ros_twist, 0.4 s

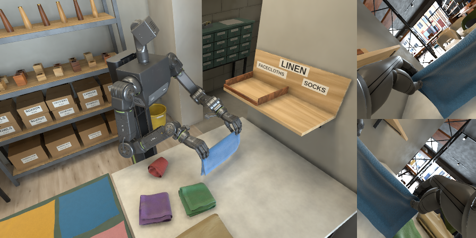R 514 -204 166, 53 -7 -84, 84 -10 54, 5, tips 13 34 102, 18 51 105, 3 52 105, -11 48 102, -23 49 91. L 587 12 166, 50 -19 -85, -79 31 -53, 5, tips 13 -34 102, 17 -52 105, 4 -52 104, -10 -48 103, -23 -50 92. Base. Camera 827 -860 907, -45 67 -58, 86 51 -8

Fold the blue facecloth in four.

right_twist: {linear: {x: 0.000, y: 0.000, z: 0.000}, angular: {x: 0.00, y: 0.00, z: 0.00}}
right_gripper: {position: 0.000}
right_thumb: {thumb_x: 0.000, thumb_y: 0.000, thumb_z: 0.000}
right_index: {index_x: 0.000, index_y: 0.000, index_z: 0.000}
right_middle: {middle_x: 0.000, middle_y: 0.000, middle_z: 0.000}
right_ring: {ring_x: 0.000, ring_y: 0.000, ring_z: 0.000}
right_little: {little_x: 0.000, little_y: 0.000, little_z: 0.000}
left_twist: {linear: {x: 0.002, y: 0.002, z: -0.001}, angular: {x: 0.00, y: 0.00, z: 0.00}}
left_gripper: {position: 0.000}
left_thumb: {thumb_x: 0.000, thumb_y: 0.000, thumb_z: 0.000}
left_index: {index_x: 0.000, index_y: 0.000, index_z: 0.000}
left_middle: {middle_x: 0.000, middle_y: 0.000, middle_z: 0.000}
left_ring: {ring_x: 0.000, ring_y: 0.000, ring_z: 0.000}
left_little: {little_x: 0.000, little_y: 0.000, little_z: 0.000}
cmd_vel: {linear: {x: 0.000, y: 0.000}, angular: {z: 0.000}}
